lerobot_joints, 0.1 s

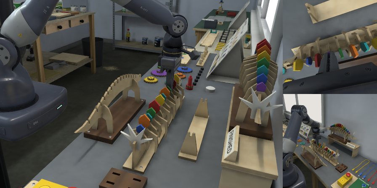R joints -31 49 70 0 61 31, 516 280 113, 0 0 -100, 0 -100 0, 5. Torso joints 505. Base. Camera 721 -600 491, -30 86 -42, 94 35 4
{"j1.pos": -31.5, "j2.pos": 48.5, "j3.pos": 70.1, "j4.pos": -0.2, "j5.pos": 61.3, "j6.pos": 31.4, "grip.pos": 4, "t1.pos": 505.3, "forward.pos": 0.0, "left.pos": 0.0, "turn_left.pos": 0.0}

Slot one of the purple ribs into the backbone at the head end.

{"j1.pos": -31.5, "j2.pos": 46.1, "j3.pos": 68.8, "j4.pos": -0.2, "j5.pos": 65.0, "j6.pos": 31.4, "grip.pos": 0, "t1.pos": 505.5, "forward.pos": 0.1, "left.pos": 0.1, "turn_left.pos": 0.0}
